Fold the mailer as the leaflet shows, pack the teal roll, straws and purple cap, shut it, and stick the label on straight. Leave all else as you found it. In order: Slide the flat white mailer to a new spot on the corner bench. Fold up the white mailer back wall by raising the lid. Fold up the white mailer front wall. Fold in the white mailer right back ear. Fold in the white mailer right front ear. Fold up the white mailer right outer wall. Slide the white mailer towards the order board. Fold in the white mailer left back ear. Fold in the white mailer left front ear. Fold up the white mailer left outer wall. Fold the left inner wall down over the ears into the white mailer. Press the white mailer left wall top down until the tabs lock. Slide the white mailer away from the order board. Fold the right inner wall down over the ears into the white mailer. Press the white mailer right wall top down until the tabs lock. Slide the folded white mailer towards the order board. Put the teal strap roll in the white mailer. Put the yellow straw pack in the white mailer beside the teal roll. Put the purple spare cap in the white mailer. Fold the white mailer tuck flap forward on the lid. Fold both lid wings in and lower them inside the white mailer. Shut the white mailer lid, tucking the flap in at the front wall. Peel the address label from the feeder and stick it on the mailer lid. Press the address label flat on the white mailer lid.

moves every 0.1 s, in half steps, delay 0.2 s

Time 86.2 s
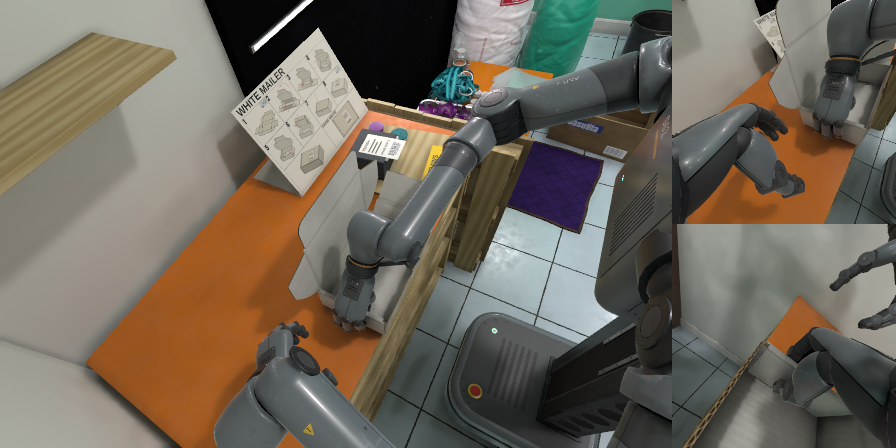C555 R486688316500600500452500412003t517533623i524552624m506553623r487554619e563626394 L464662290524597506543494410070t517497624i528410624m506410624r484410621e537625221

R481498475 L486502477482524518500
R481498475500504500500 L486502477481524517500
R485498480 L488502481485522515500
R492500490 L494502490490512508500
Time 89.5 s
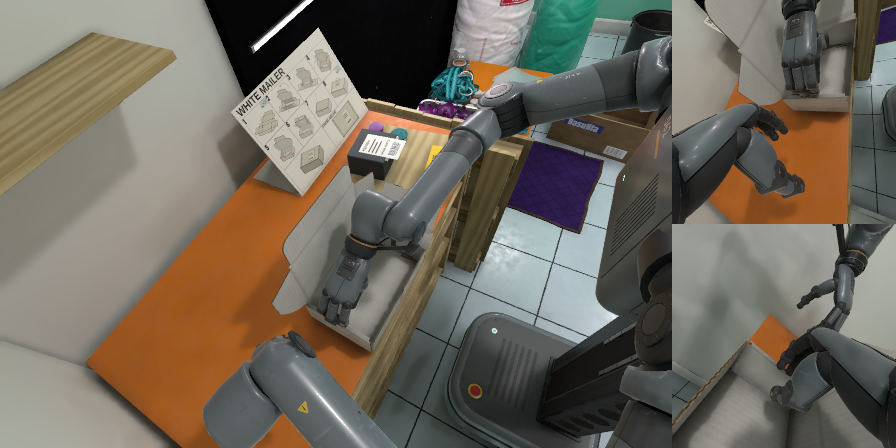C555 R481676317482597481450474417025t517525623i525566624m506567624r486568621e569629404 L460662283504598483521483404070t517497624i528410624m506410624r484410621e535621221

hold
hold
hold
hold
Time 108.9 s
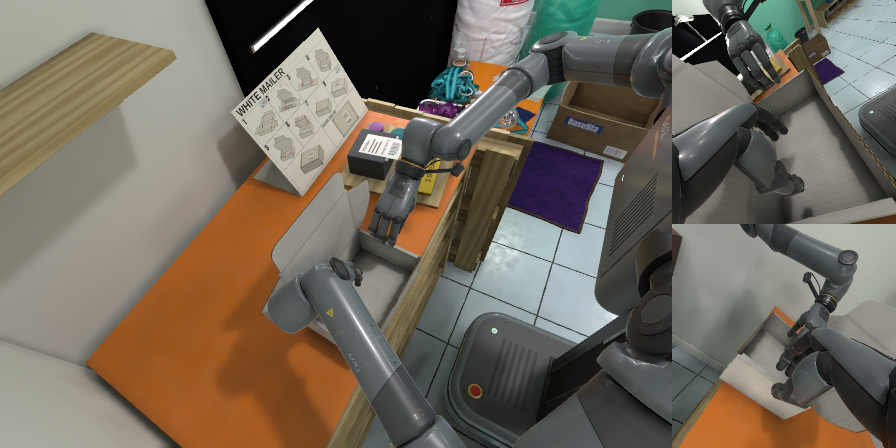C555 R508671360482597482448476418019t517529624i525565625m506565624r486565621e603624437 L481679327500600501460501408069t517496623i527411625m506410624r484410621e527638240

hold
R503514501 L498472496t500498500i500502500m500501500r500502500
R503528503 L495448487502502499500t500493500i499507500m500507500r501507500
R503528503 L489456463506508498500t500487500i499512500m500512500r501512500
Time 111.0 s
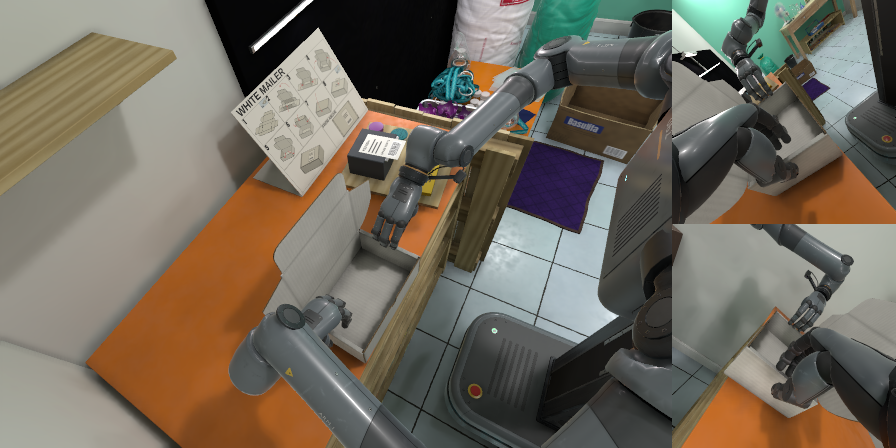C555 R509675360478596481449472419019t517529624i525565625m506564624r486565621e605627436 L475675307506599510446512417031t517477624i526429625m506430624r485428621e528634235

R502544506t500499500i500502500m500504505r500501500
R503518507t500493500i501508500m500511505r499506500e493490503 L494514500
R503484507t500488500i501512500m500517504r499511500 L494528500
R512460513t500484500i501515500m500525502r499515500 L496536502
R527442524t500483500i501515500m500519498r498517500 L500534500
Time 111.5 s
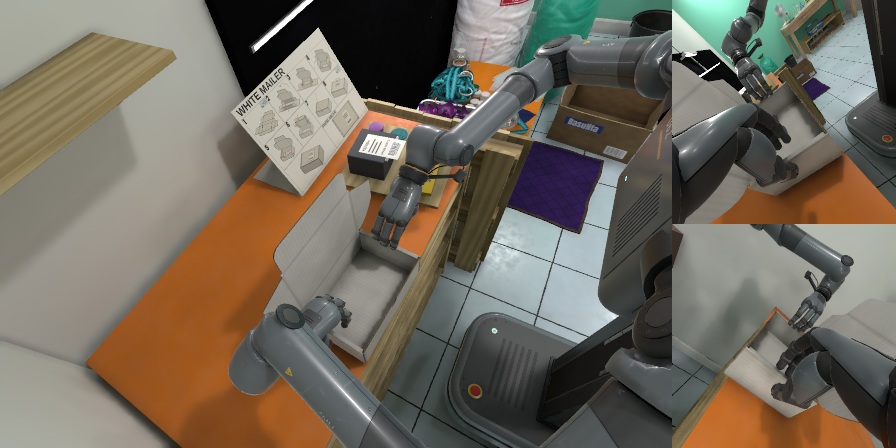C555 R509675361480596481449474418028t516525624i526570625m506568627r485569621e605625437 L475677307506599510446512417031t517477624i526429625m506430624r485428621e528635236

R546450539t500483500i501515500m500514497r499516500 L504532498
R556464546m500505497r499511500 L506530500
R538482534 L503522501
R514496514
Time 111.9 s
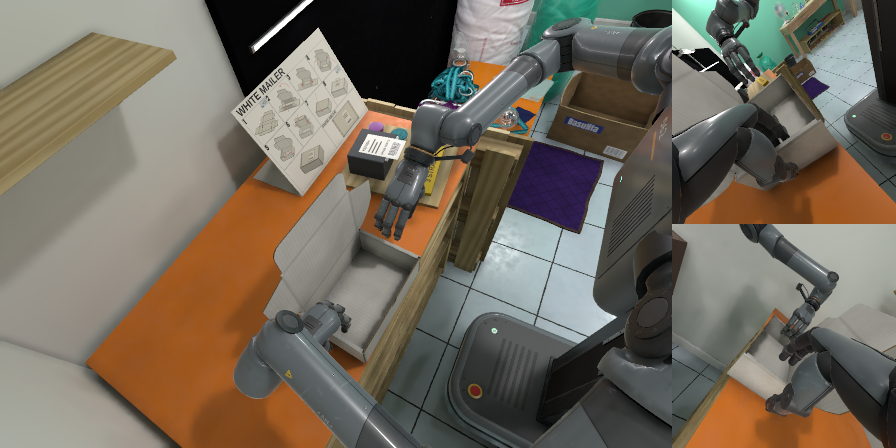C555 R516665367482597482448475418070t516504624i527590625m506593626r484590622e614617443 L475684307507599510446512417031t517477624i526429625m506430624r485428621e529637237

L497504499
hold
hold
hold
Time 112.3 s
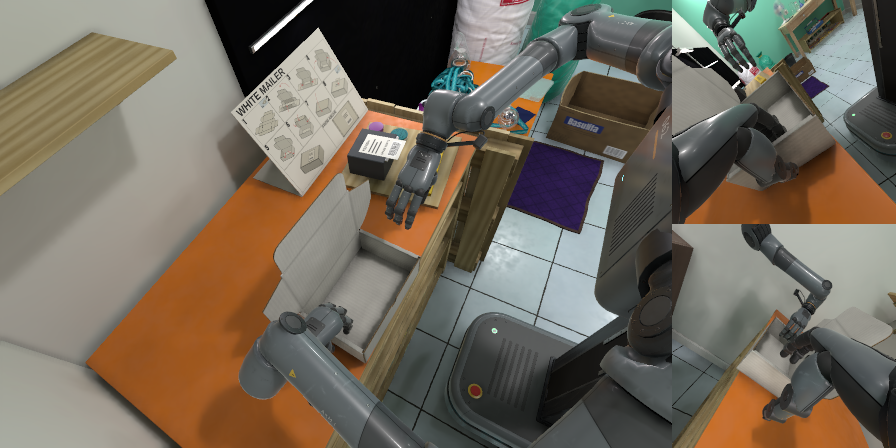C555 R519663370482597482448476418076t516500624i528592625m506593625r483593621e616616444 L475686307507599510446512417031t517477624i526429625m506430624r485428621e529637237

hold
L504500498
L506500498
hold
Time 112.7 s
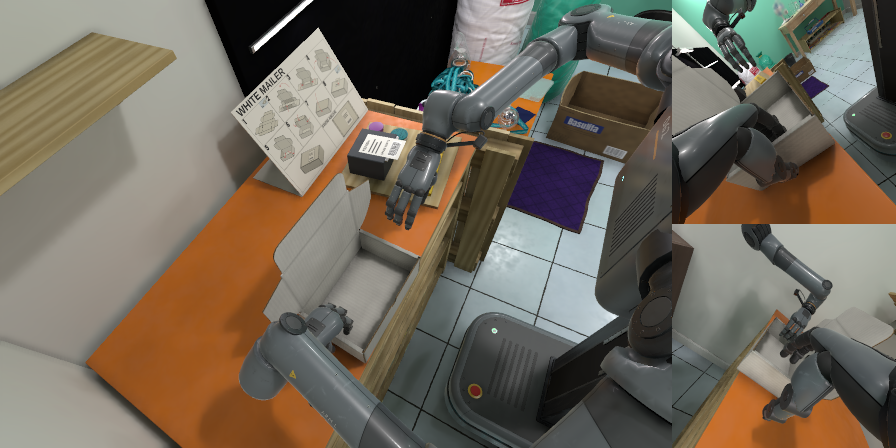C555 R520663370482597482448476418076t516500624i528592625m506593625r483593621e616616444 L475686307506599510446512417031t517477624i526429625m506430624r485428621e529637237

L503498501
hold
hold
Lt500494500i499506500m500504501r500504500
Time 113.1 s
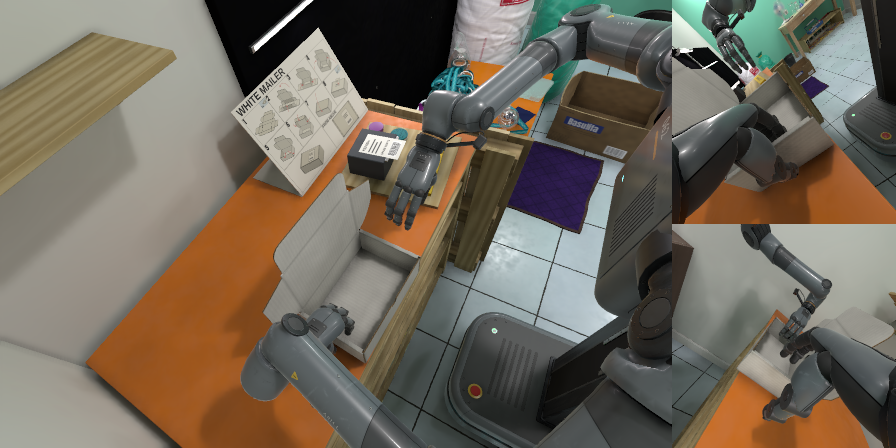C555 R520663370482597482448476418076t516500624i528592625m506593625r483593621e616616444 L476686307506599510446512417031t517477624i526429625m506430624r485428621e530637236

R500500500 Lr500505500
Lt500494500i499506500m500505500r500505500
Lt500494500i499507500m500506500r500505500
Lt500495500i499506500m500506500r500505500
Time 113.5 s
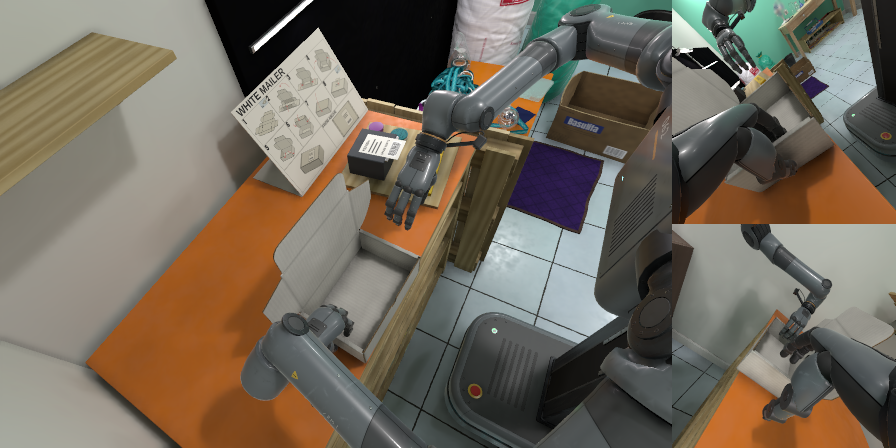C555 R520663370482597482448476418076t516500624i528592625m506593625r483593621e616616444 L476686307506599510446512417021t517471624i525435625m506434625r486433621e530637236

Lt500494500i499507500m500506500r500505500
Lt500494499i499507499m500506499r500505500
Lt500499499i499507499m500506499r500505500
Li500502499m500503499r500505500
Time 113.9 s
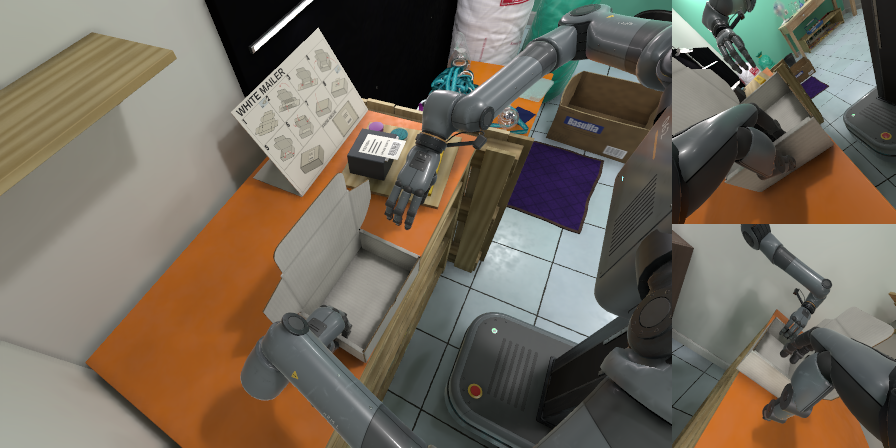C555 R520663370482597482448476418076t516500624i528592625m506593625r483593621e616616444 L476686307506599510446512417008t517466624i524442625m506441625r486439621e530637236

Lt501485496i499508497r501508500
Lt504469488i499515494m500505497
Lt506458478i498522489m500509495r501506497
Lm500510495r501509496
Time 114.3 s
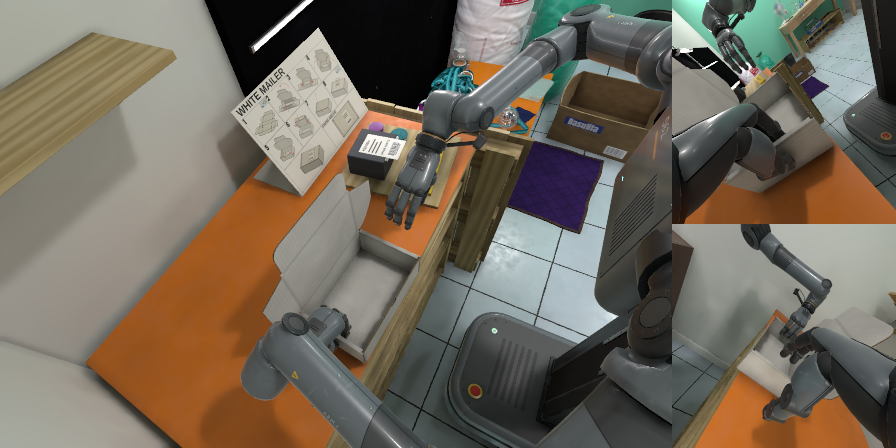C555 R520663370482597482448476418076t516500624i528592625m506593625r483593621e616616444 L476686307506599510446512417005t517464624i524444625m506443624r487444622e530637236

Lt506461479i498524488m500510495
Lr501507497
Lr501508497
hold
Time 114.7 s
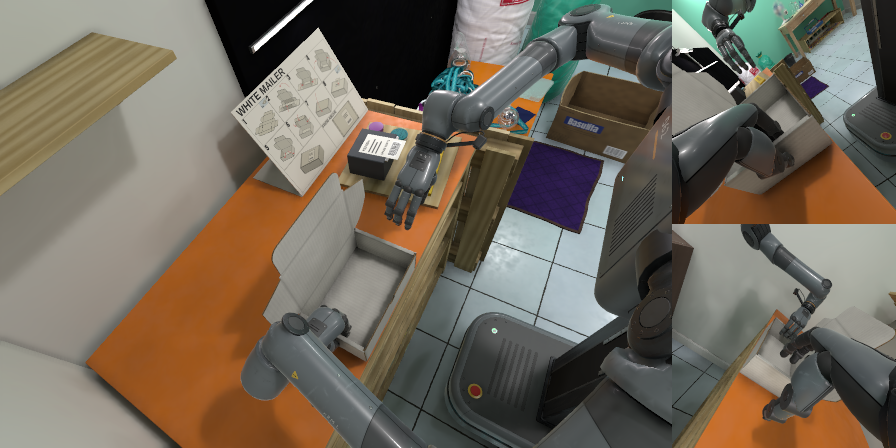C555 R520663370482597482448476418076t516500624i528592625m506593625r483593621e616616444 L476686307506599510446512417003t517463623i524444625m506444624r487445622e530637236

hold
hold
L499500498
L497500499
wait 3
R505496517499502498500 L498500520
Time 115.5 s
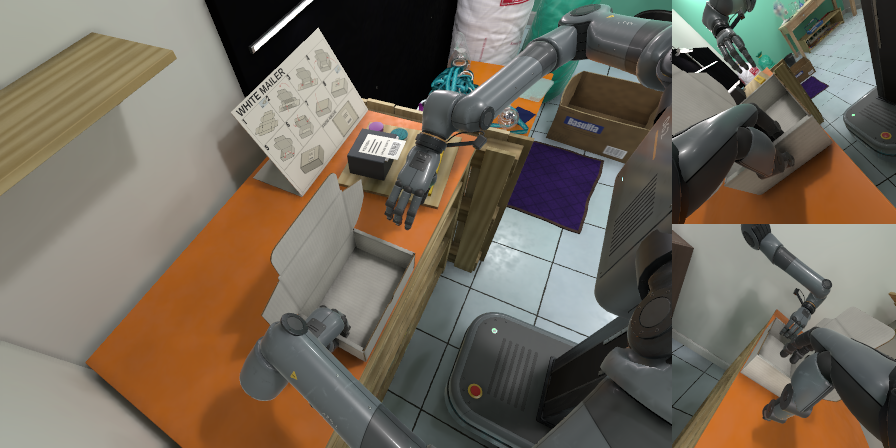C555 R520663370482597482448476418076t516500624i528592625m506593625r483593621e616616444 L475686307506599510446512417003t517463623i524444625m506444624r487445622e530637236

R511490537501504497500 L496500543
R514490544501506497500 L495500552500502500500
R514490544500506496500 L495500552
R511490543500506496500 L493500551
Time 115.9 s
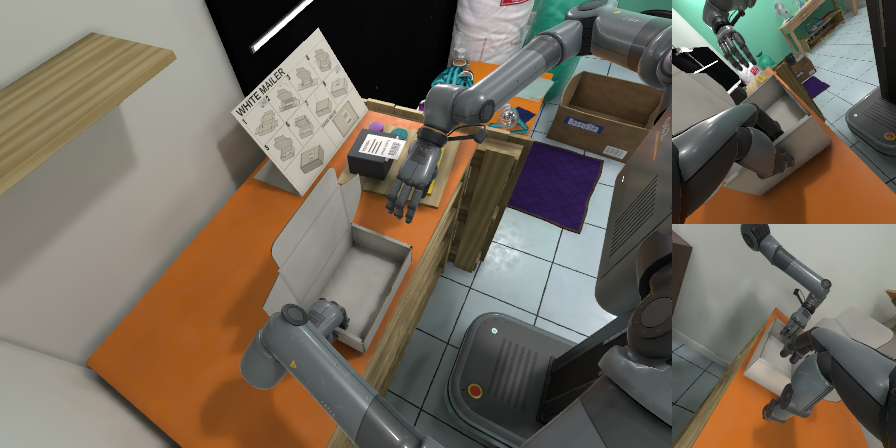C555 R521662376483597483446477419076t516500624i528592625m506593625r483593621e620613445 L475686314507599510446512417003t517463623i524444625m506444624r487445622e527638241

R510490541502506495500 L493500551m500509496r501508496
R512490540502506495500 L495500550502502499500
R513490542501506497500 L495500550
R513490542501508497500 L495500550
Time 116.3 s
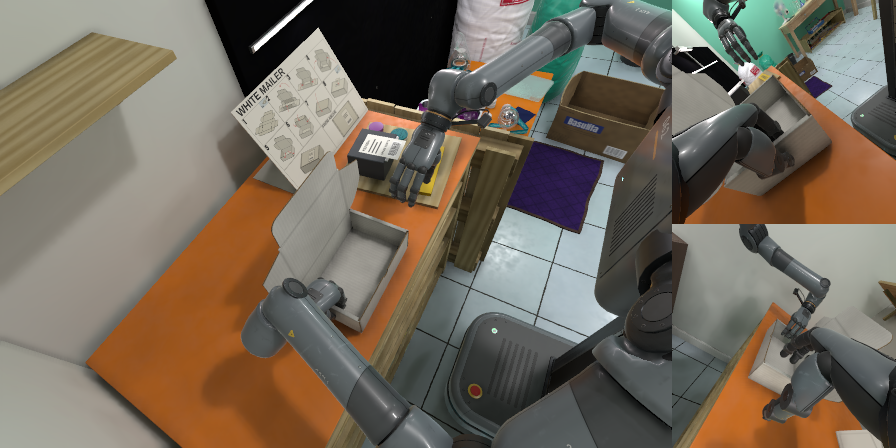C555 R524660385486598485441479422076t516500624i528592625m506593625r483593621e625608446 L473686325507599510445512418003t517463623i524444625m506444624r487445621e523639249

R513490542500506496500 L495500550
R511490543500506496500 L492500549501502502500
R510492539502506495500e516474502 L493500546
R507494523 L497500529
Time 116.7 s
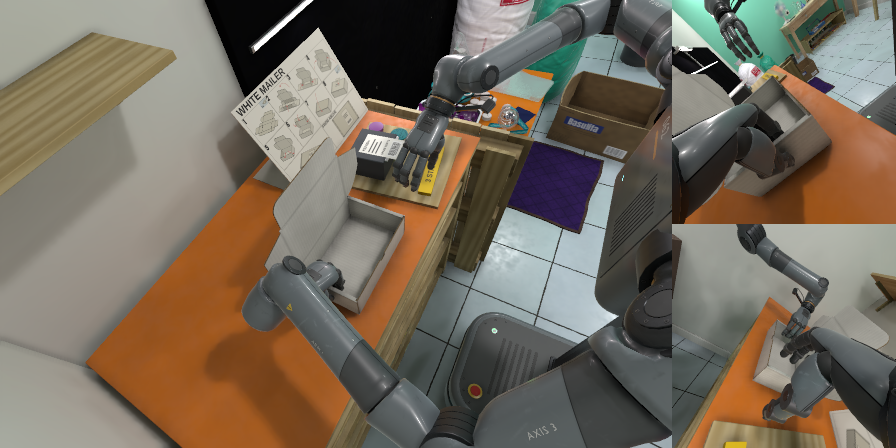C555 R527658395487598486437481425076t516500624i528592625m506593625r483593621e631604447 L472686336507599510444512418003t517463623i524444625m506444624r487445621e520640257

hold
L500500500
hold
L500500500500500500500
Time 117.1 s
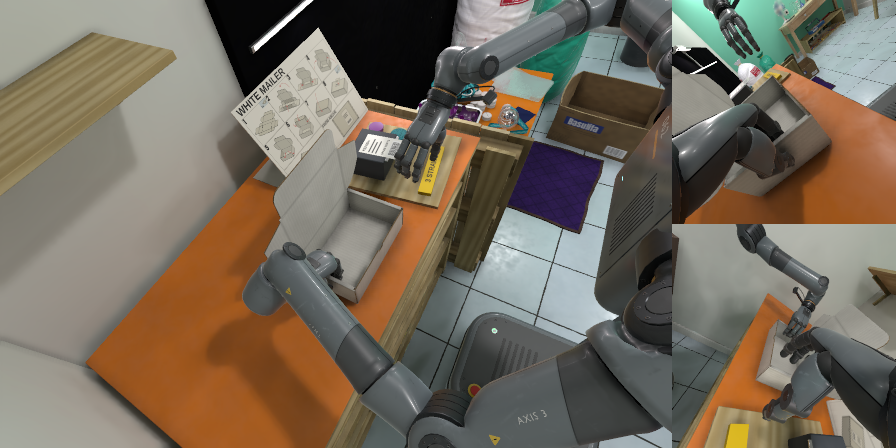C555 R528657398489598487436483426076t516500624i528592625m506593625r483593621e632601447 L472686340507599510443512418003t517463623i524444625m506444624r487445621e519639260

hold
R498500501
hold
hold
hold
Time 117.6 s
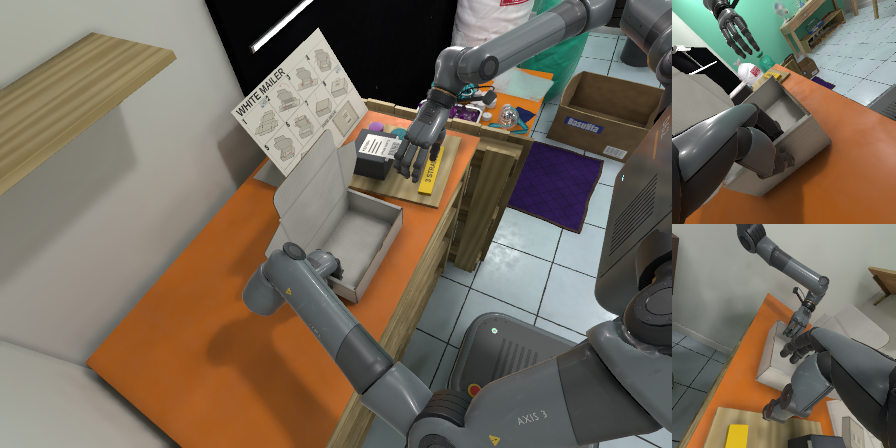C555 R528657398489598487436483426076t516500624i528592625m506593625r483593621e632602447 L472686340507599510444512418003t517463623i524444625m506444624r487445621e518639260

R498500501
R495500504502502499500
R487500512503506497500e491510499
R478498520507512495500e488524498
R469498530510518494500e486532497
R463498541511524491500e476536495
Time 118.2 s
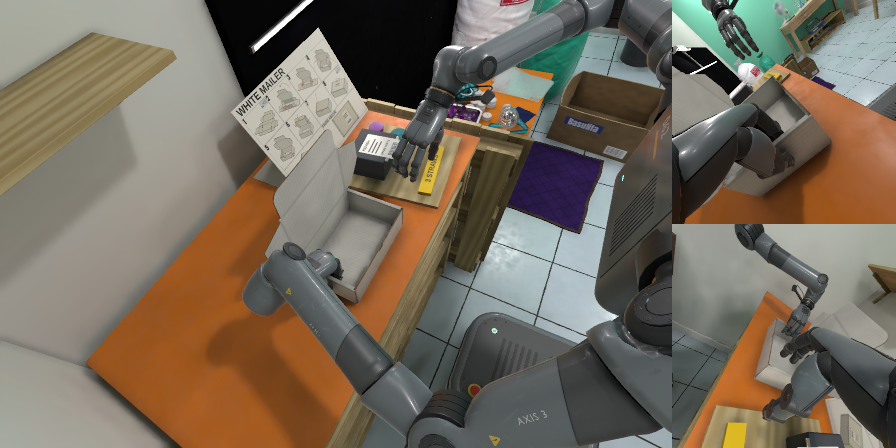C555 R526657399490599489433485427076t516500624i528592625m506593625r483593621e630604447 L472686339507599510444512418003t517463623i524444625m506444624r487445621e518639260

R455496553513534490500e471540492
R449492564513544490500e469550489
R448490573512554493500e467556483
R450488583512564493500e466558480
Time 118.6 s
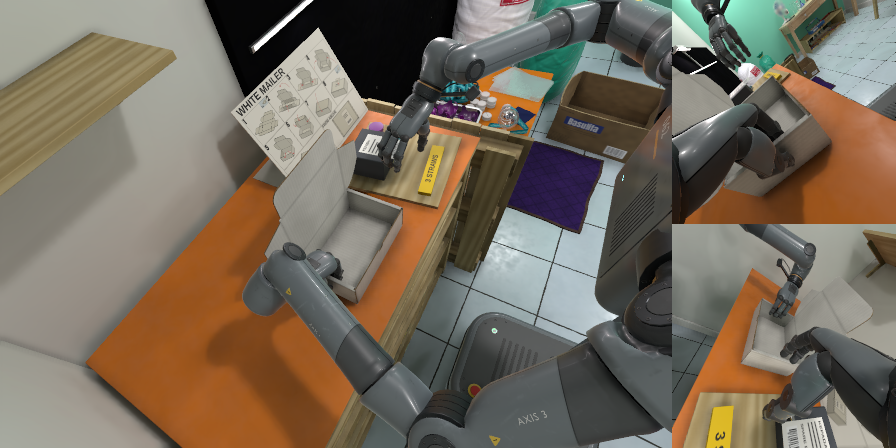C555 R517656410496600499418496443076t516500624i528592625m506593625r483593621e624613445 L472686340507599510444512418003t517463623i524444625m506444624r487445621e519639260

R456488592508574494500e463562474
R467490598506584498500e466564469
R479494602504592498500e468562465
R494500600503594501500e469558461
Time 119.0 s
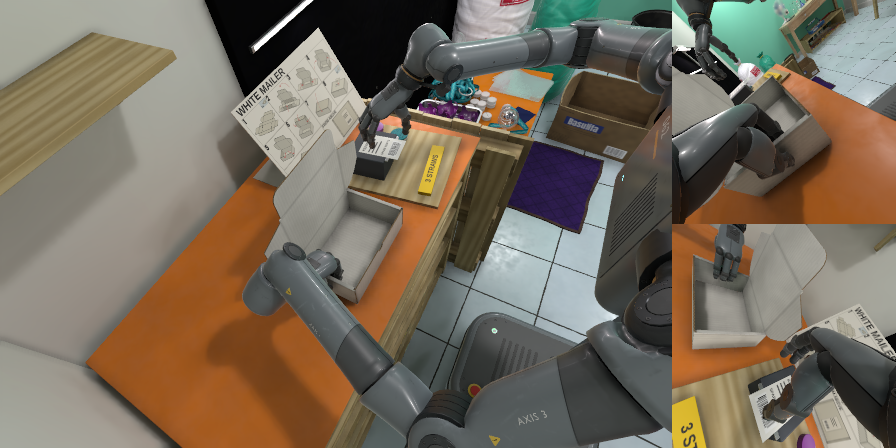C555 R508654429503600505401503489076t516500624i528592625m506593625r483593621e617626440 L472686340507599510444512418003t517463623i524444625m506444624r487445621e519639260

R506506595502596504500e472556458
R521512587500594504500e474552457
R531516576500590504500e476548458
R537518563500582504500e480540461
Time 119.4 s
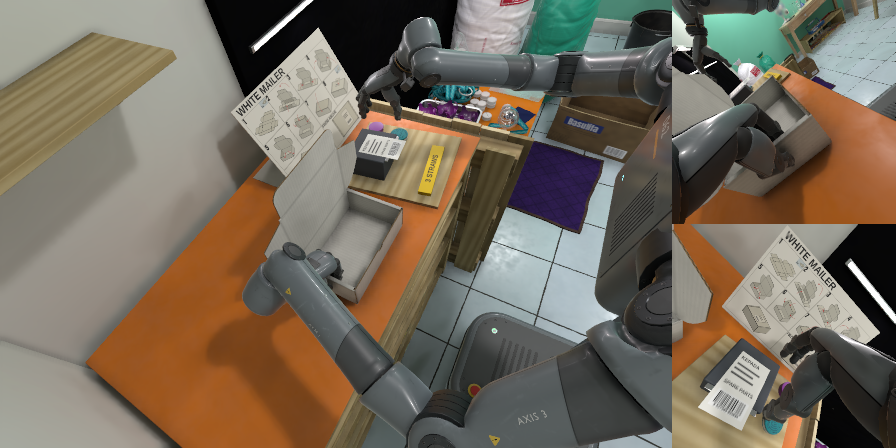C555 R507654450504600502417503556076t516500624i528592625m506593625r483593621e610638431 L472686340507599510444512418003t517463623i524444625m506444624r487445621e519639260

R540520550502572504500e486534465
R538520539503560503500e488526470
R532516526503548503500e490520476 Lt507462479m500508496r501508496
R524512516503532501500e492514482
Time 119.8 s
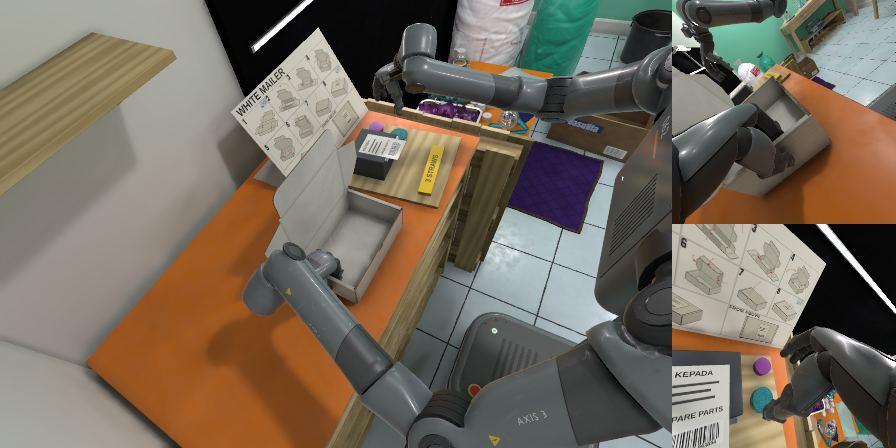C555 R515658462501600499462502592076t516500624i528592625m506593625r483593621e607646423 L472686340507599510443512418003t517463623i524444625m506444624r487445621e518639260

R513506510502518499500
R503502503
hold
hold
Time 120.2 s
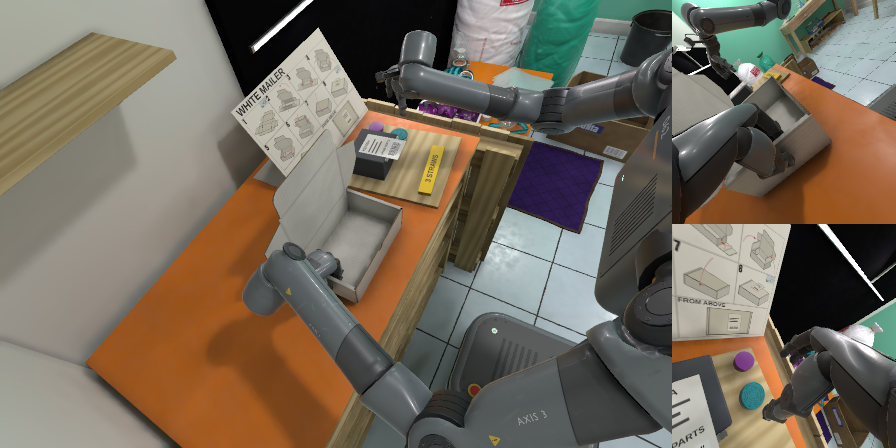C555 R519661466500600500482500598076t516500624i528592625m506593625r483593621e605647421 L472686340507599510443512418003t517463623i524444625m506444624r487446621e518639260

R502506499 Lt505463481i498523489m500507497
R501540497 Lt502481493i499512495m500504498r500504498
R503578497 Lt500501500i500501500m500500499r500499500
R504592498 Li500499500m500499500
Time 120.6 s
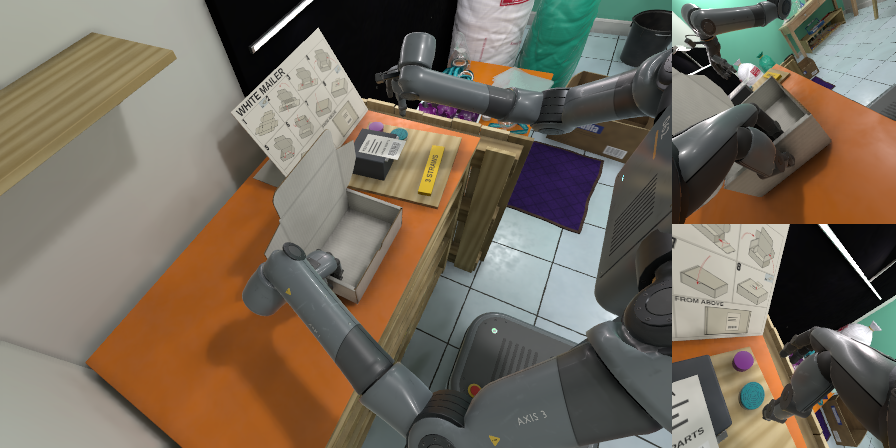C555 R520664465500600500482500598076t516500624i528592625m506593625r483593621e606648420 L472686339507599510443512418004t517464623i524443625m506444624r487445621e518639260

R504586498 Lt500501500i500499500m500498500r500498500
R501574497 Lt500501499i500498499m500498500r500498500
R500562500 Lt500502500i500497500m500497500r500497500
R500546500 Lt500508499i501491499m500491500r499491500
